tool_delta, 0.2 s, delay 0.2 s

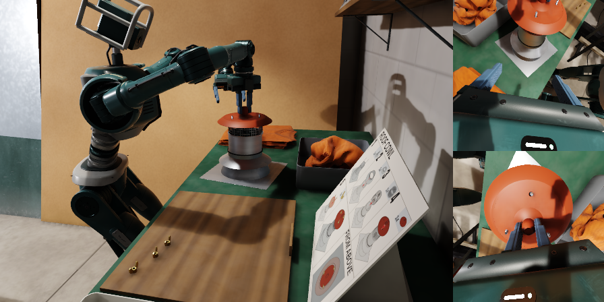R 58 253 1176, 0 100 0, 93 0 38, 25. L 12 255 1412, 14 69 -71, -98 -1 -20, 104. Base. Camera 1311, -1 33 94, 100 3 0

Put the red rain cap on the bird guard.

R505503500500499499475 L500501500 B500500500
